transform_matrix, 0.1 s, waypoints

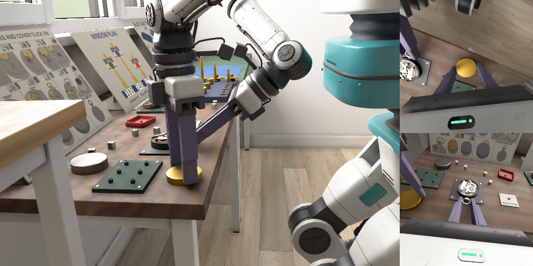R 433 61 19, 79 -5 -61, -7 -100 0, 24. L 435 225 19, 0 0 -100, -44 90 0, 63. Base. Camera 337 804 272, 11 -95 -31, -99 -9 -6
right matrix: 0.613 -0.069 0.787 0.433 -0.043 -0.998 -0.054 0.061 0.789 0.000 -0.615 0.019; gripper: 0.024
left matrix: -0.899 -0.439 -0.001 0.435 -0.439 0.899 0.002 0.225 0.000 0.002 -1.000 0.019; gripper: 0.063
base: 0.000 0.000 0.000

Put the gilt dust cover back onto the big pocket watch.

right matrix: 0.615 -0.070 0.786 0.433 -0.044 -0.998 -0.054 0.060 0.787 -0.002 -0.616 0.019; gripper: 0.014
left matrix: -0.896 -0.444 0.004 0.436 -0.444 0.896 0.000 0.215 -0.003 -0.002 -1.000 0.039; gripper: 0.053
